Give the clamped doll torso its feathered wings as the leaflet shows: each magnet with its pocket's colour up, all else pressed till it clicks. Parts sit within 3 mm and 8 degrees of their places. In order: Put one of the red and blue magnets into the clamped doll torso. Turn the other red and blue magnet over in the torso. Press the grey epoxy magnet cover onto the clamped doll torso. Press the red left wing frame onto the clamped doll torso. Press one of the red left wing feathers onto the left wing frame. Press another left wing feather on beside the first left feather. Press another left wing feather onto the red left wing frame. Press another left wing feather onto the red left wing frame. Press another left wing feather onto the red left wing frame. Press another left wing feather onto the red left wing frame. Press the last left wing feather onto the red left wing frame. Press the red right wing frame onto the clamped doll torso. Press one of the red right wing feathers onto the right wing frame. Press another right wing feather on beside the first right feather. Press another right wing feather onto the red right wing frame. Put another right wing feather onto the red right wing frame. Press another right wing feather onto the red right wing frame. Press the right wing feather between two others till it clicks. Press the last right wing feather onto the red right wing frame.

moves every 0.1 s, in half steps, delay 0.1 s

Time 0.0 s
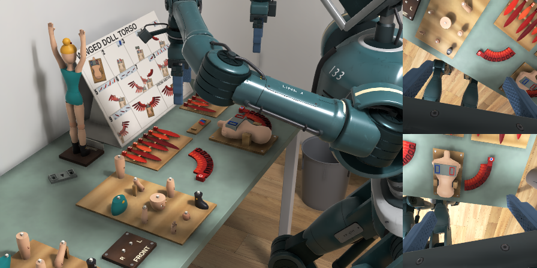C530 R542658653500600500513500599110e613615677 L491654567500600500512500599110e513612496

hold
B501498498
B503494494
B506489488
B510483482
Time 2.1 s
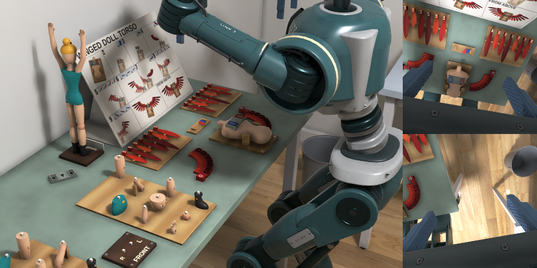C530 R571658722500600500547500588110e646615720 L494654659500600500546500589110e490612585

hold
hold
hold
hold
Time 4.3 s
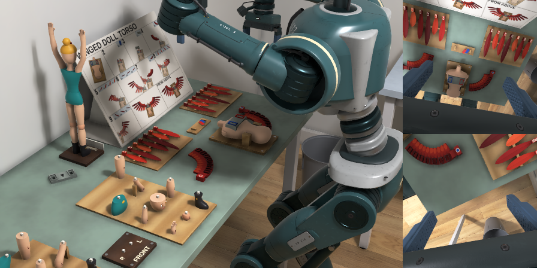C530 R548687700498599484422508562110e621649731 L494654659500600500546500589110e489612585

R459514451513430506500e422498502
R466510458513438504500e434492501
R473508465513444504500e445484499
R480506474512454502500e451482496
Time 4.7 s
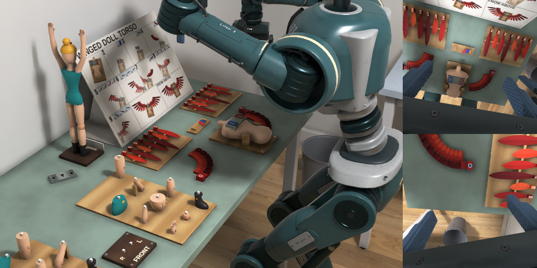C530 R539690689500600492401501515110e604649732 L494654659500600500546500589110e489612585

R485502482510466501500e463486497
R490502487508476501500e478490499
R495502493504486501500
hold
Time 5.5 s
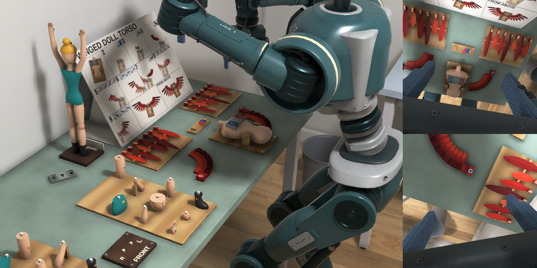C530 R536690685500600500401500489104e595645731 L494654659500600500545500589099e489612585

R490508489500484498460 L508514485495488491460
R488510487500478498460 L511520480494482487460
R486512484500472498460 L513524476494478485460
R481514482502468500460 L516526472494476483460
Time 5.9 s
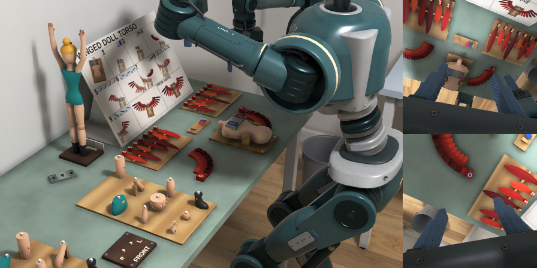C530 R534692683501600500403501475068e592646730 L496658655508600497535500594063e488614583

R479514481502466500464 L518528469495474478460
R481514478500466498500 L518530469495474478460
R481516480500464498500 L518530469495472478460
R479516481502464500500 L518530471497472478500
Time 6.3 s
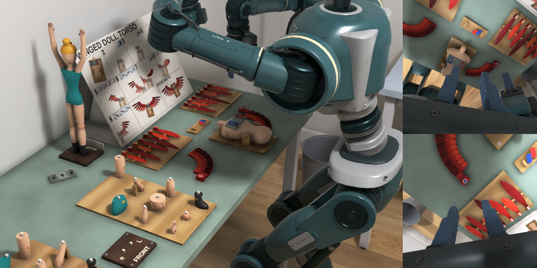C530 R530696678502600501413502450032e585648728 L500665649524597496515500599027e484620577

R479514479502466500500 L518530471499472478500
R481514478502466500500 L518530471499472478500
R481516480500464500500 L518528471501472478500
R481516480500464498500 L519528473503472477500
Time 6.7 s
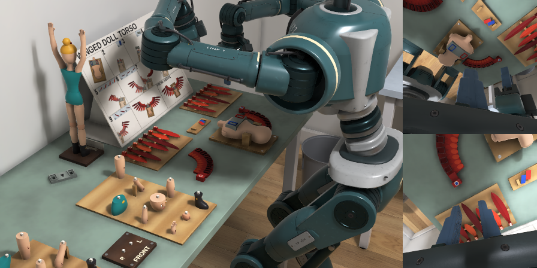C530 R525699674502600503430504429027e578650725 L504672642540591503493500600000e480627567

R479514481502466498500 L517528474503474477500
R479514481502466500500 L517528474503474477500e496526440
R479516481502464500500e474498485 L517528476505472477500e501528435
R481516478502464500500 L515528476507472479500
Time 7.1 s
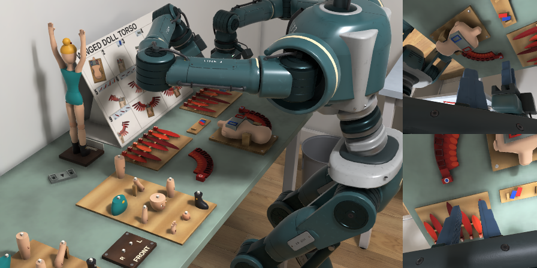C530 R521703670502600504452505412027e572651722 L508678636554583515472500596000e478634554

R479514481502466500500 L515528476509472481500
R479514481500464500500 L515528476509472481500
R479514481500464500500 L515526476509474481500
R479516479502466500500 L513526476511472480500
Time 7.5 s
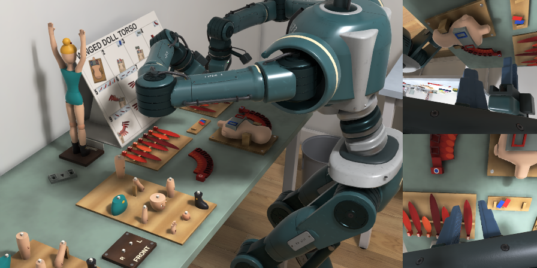C530 R516706665501600506479506402027e566652718 L511685631560572533452500588000e479642539

R481516478502466502500 L511526476511472480500
R481516478502464502500 L513526474514472482500
R479514481502466500500 L513526476514472484500
R479514481502466500500 L511528476514472484500
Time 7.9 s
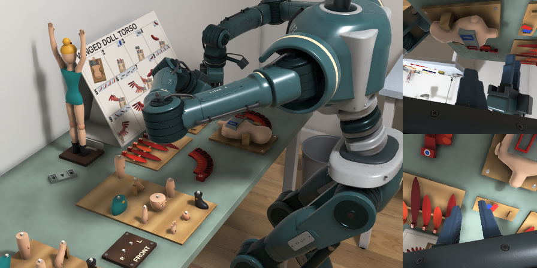C530 R512709661499600508502508400027e561653714 L514690626561561551436500577000e485649523

R479516481500464502500 L509526477516474484500
R479516479500464502500 L509526477518474485500
R479514479502466500500 L509524479517474488500
R479514481502466500500 L508522481515476488500
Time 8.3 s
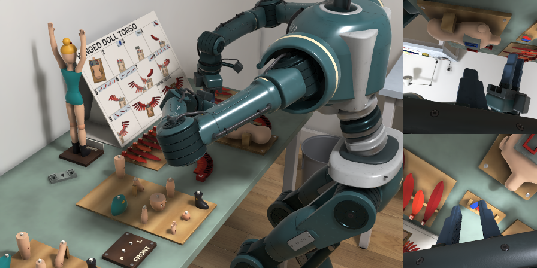C530 R507712657497600508529509405027e556653710 L516696621555547570421500562000e494654509

R479514481500466502500 L504522483513480490500
R481514482500468502500 L502522486509484495500
R486514486500474502500 L503522492506490497500
R488512487500480502500 L501522496504496497500
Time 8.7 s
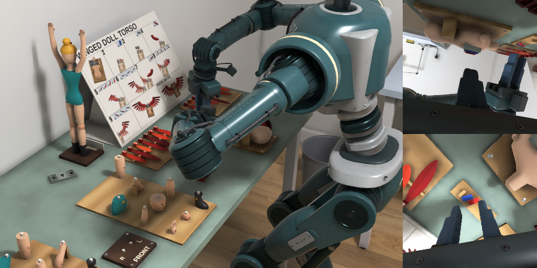C530 R502716652494599508555510417027e553654706 L517702616545536582412500548000e501656501

R491514491500486500500 L500516498
R495516495500492500500 L500506500
R498512498
hold
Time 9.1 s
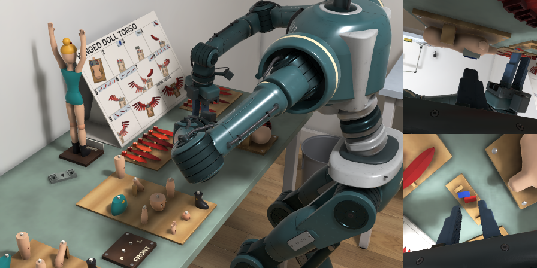C530 R501719650493599508562510423027e551655704 L517704616544534583412500547000e502658501

hold
hold
R502508500502500498500
R504516499504500497500
R502520500
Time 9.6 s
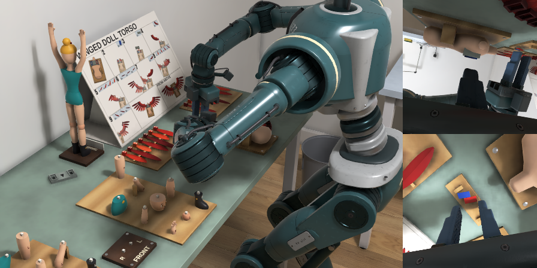C530 R501720650493599508562511423027e551656704 L517704616544534583412500547000e502658501

R500516500
R500510500
hold
hold
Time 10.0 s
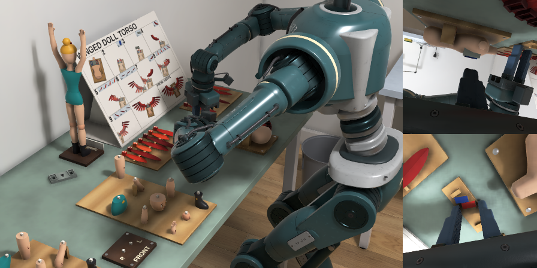C530 R501723650494599509563511423027e551657703 L518704616544534583412500547000e502658501

R500502500500500500497
hold
R500502500500500500497
hold
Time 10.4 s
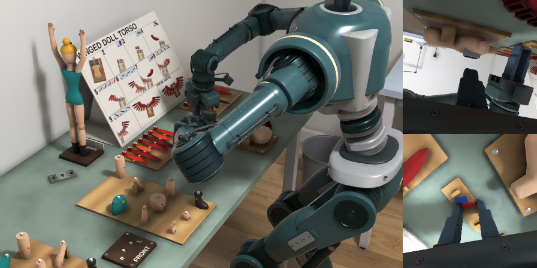C530 R501723650494599509563511423024e551657703 L518704616544534583412500547000e502658501

R498502502500500500497
hold
R498502502502502500497
hold
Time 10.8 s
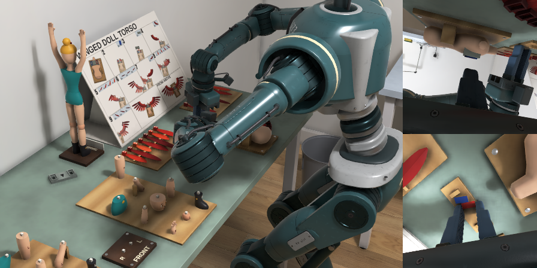C530 R501723650494599509563511423019e551657703 L518704616544534583412500547000e502658501

R500494502500500500497
R500480502500500500497
R500472500500504500500
R502474498500508500497
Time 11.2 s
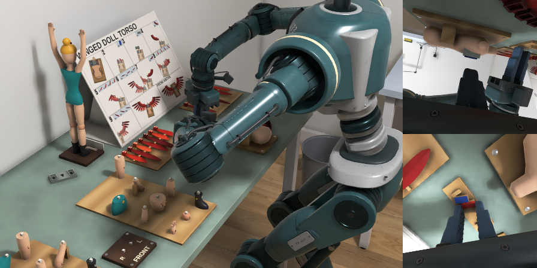C530 R501722650494599509562511423019e551656703 L517704616544534583412500547000e502658501

R504480497500514500500
R506482497502520502500
R507482495502524502500
R509482495500528500500
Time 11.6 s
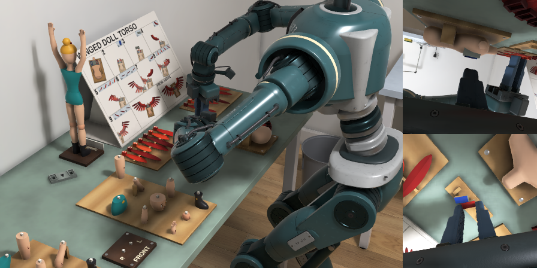C530 R502717650495599510556511418019e550655703 L517704616544534583412500547000e502658501

R511480494500532500500e496490499
R511478494500536500500
R511476494502536500500
R511476494502536500500
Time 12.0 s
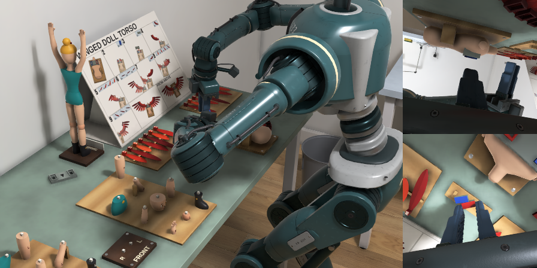C530 R504712648497599511532512406019e550653703 L517704616544534583412500547000e502658501

R511478494500536500500
R511478494500536500500
R511478494502536500500
R511480492502536502500
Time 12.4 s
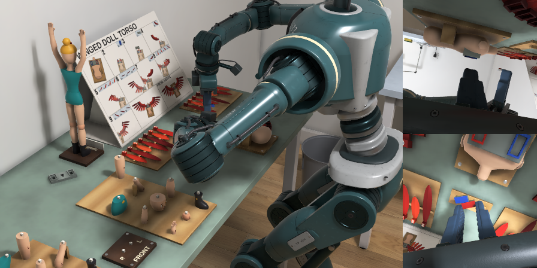C530 R507707647501599512504512401019e549652702 L517704616544534583412500547000e502658501

R511486494502536502500
R513492494500538500500e498496498
R513498494500538498500e496480501
R511500494502536500500e496478501
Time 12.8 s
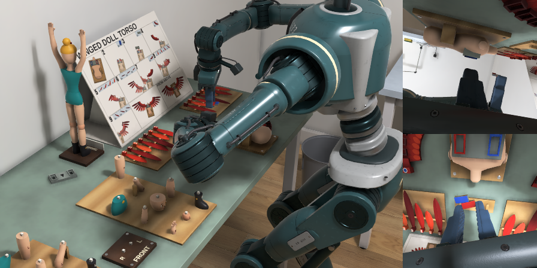C530 R510704646504599513476513404019e548651702 L517704616544534583412500547000e502658501

R511498492502536500500e498496498
R511500492500536500500e500506498
R511500492500536500500
R511500494502536500500
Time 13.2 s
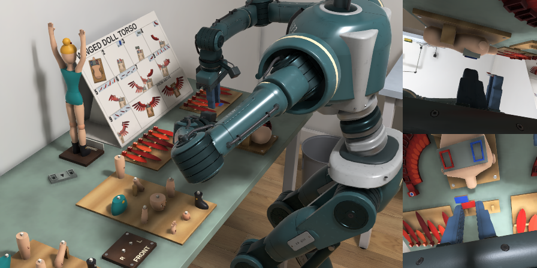C530 R512703644507599512450514415019e548649701 L517704616544534583412500547000e502658501

R511500492502536500500
R511500492500536500500
R513500492500536498500e501484506
R513500494500536498500e499476504
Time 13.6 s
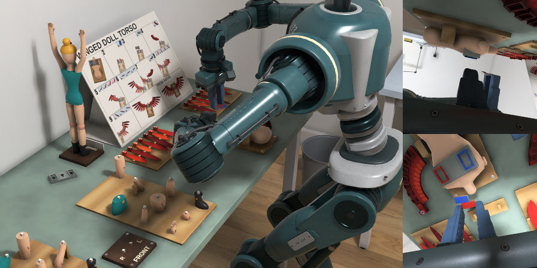C530 R515703643511599510428515432019e548651701 L517704616544534583412500547000e502658501

R511500494502536500500
R511500492502536500500
R511500492500536500500
R511500492500536500500
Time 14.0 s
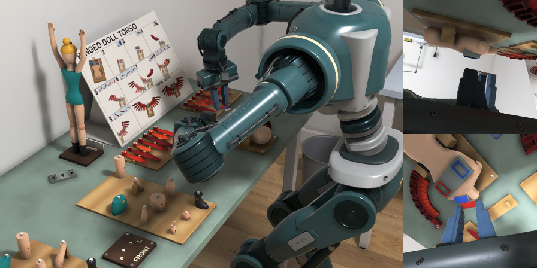C530 R517703641514599507412516455019e548649702 L518704616544534583412500547000e502658501

R511500492500536498500
R511500492500538498500
R511500492500538500500
R511500492502536500500
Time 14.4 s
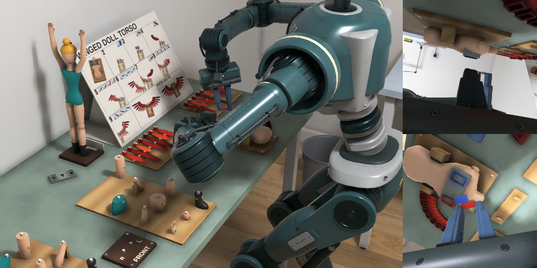C530 R520703639516599503403516482019e549650703 L517704616544534583412500547000e502658501

R511500492500536498500
R511500492500536498500
R511500492500536500500
R509500493500536500500
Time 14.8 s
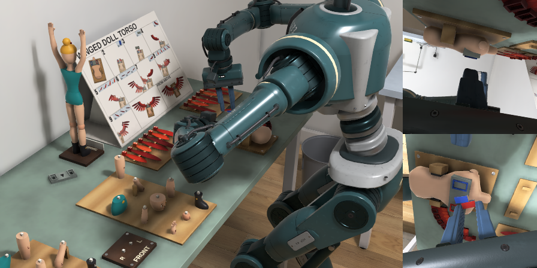C530 R522703638517599499402517511019e550652704 L517704616544534583412500547000e502658501

R509500493500534498500
R509500493500530498500
R507500495500526500500
R505502495500520500500
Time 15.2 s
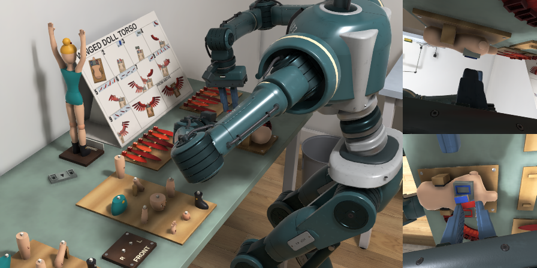C530 R525703636517598494408518536019e551654705 L517704616544534583412500547000e502658501

R503506496500514500500
R504512497500510500500
R502512500
hold
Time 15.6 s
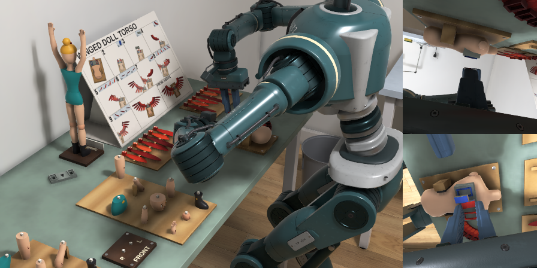C530 R526705635516598492413518547019e552655705 L517704616544534583412500547000e502658501

R500502500
hold
hold
R500508500498502500500 L511500519
R502516500494502501500 L521500538
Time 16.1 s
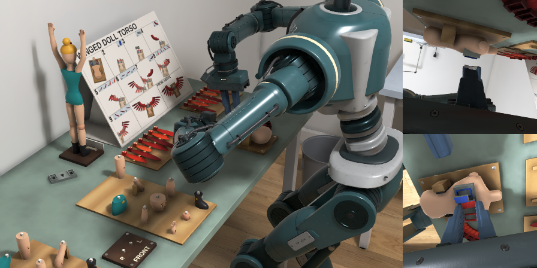C530 R526706635516598492413518547019e552656705 L517704616544534583412500547000e502658501

R502518500 L527502551e469516542
R500516500 L527504553e466514549
L522508541
L514512526
